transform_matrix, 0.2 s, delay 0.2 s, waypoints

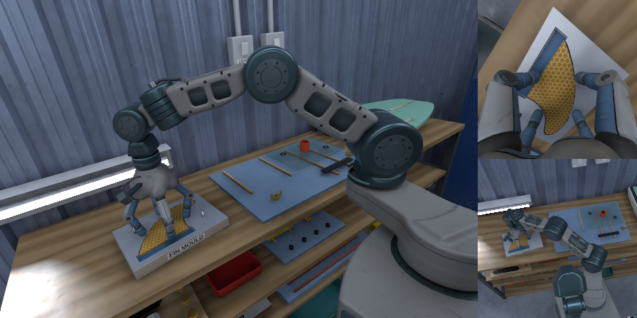R 561 290 46, 0 0 -100, 98 -20 0, 93, tips 0 -56 158, 55 0 158, 0 56 158, -56 0 157. Base. Camera 27 457 445, 70 -56 -43, -66 -75 -10
matrix: 0.199 0.980 -0.002 0.561 0.980 -0.199 -0.001 0.290 -0.002 -0.002 -1.000 0.046; gripper: 0.093; thumb: 0.000 -0.056 0.158; index: 0.055 0.000 0.158; middle: 0.000 0.056 0.158; ring: -0.056 0.000 0.157
base: 0.000 0.000 0.000

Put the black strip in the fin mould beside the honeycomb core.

matrix: 0.240 0.968 0.076 0.553 0.969 -0.243 0.045 0.268 0.062 0.063 -0.996 0.094; gripper: 0.092; thumb: 0.000 -0.055 0.158; index: 0.056 0.000 0.158; ring: -0.056 0.000 0.158
